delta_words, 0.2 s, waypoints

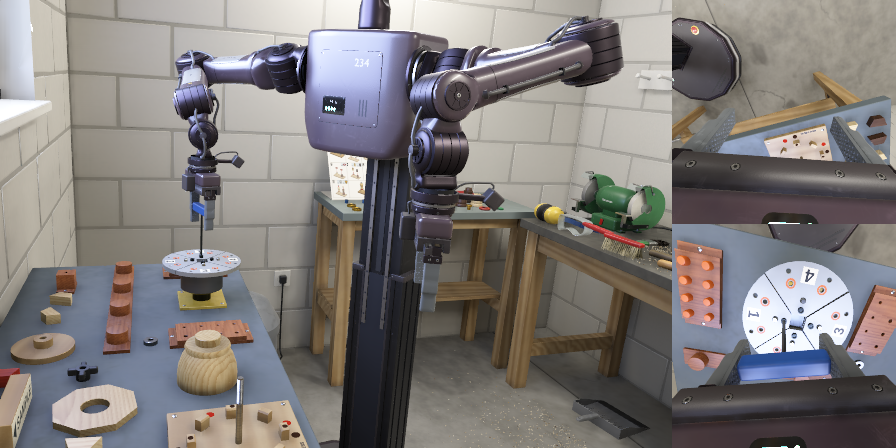R -300 355 1349, -1 100 -1, 56 0 -83, 79. L 154 299 822, 0 100 -1, -6 -1 -100, 110. Base. Camera 552, 2 25 97, 100 -7 0

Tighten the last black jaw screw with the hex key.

R up 1 cw 8 close 10 L right 0 B500500500
